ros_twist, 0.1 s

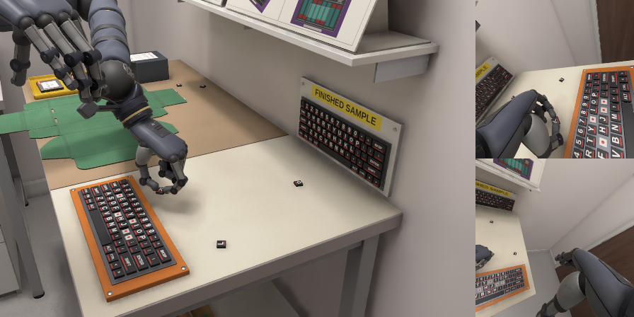R 517 35 313, 0 0 -100, 100 0 0, 96, tips 15 -12 123, 21 106 124, 4 106 125, -13 107 122, -28 104 102. L 533 228 40, -1 -13 -99, -100 3 1, 4, tips 17 -33 107, 18 -59 108, 7 -44 64, -10 -42 57, -21 -41 52. Base. Camera 891 -382 485, -29 83 -47, 95 32 0

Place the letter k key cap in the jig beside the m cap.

right_twist: {linear: {x: 0.000, y: 0.000, z: 0.000}, angular: {x: 0.00, y: 0.00, z: 0.00}}
right_gripper: {position: 0.096}
right_thumb: {thumb_x: 0.000, thumb_y: 0.000, thumb_z: 0.000}
right_index: {index_x: 0.000, index_y: 0.000, index_z: 0.000}
right_middle: {middle_x: 0.000, middle_y: 0.000, middle_z: 0.000}
right_ring: {ring_x: 0.000, ring_y: 0.000, ring_z: 0.000}
right_little: {little_x: 0.000, little_y: 0.000, little_z: 0.000}
left_twist: {linear: {x: -0.052, y: -0.223, z: -0.041}, angular: {x: -0.02, y: 0.02, z: -1.67}}
left_gripper: {position: 0.000}
left_thumb: {thumb_x: 0.000, thumb_y: 0.000, thumb_z: 0.000}
left_index: {index_x: 0.000, index_y: 0.000, index_z: 0.000}
left_middle: {middle_x: 0.000, middle_y: 0.000, middle_z: 0.000}
left_ring: {ring_x: 0.000, ring_y: 0.000, ring_z: 0.000}
left_little: {little_x: 0.000, little_y: 0.000, little_z: 0.000}
cmd_vel: {linear: {x: 0.000, y: 0.000}, angular: {z: 0.00}}
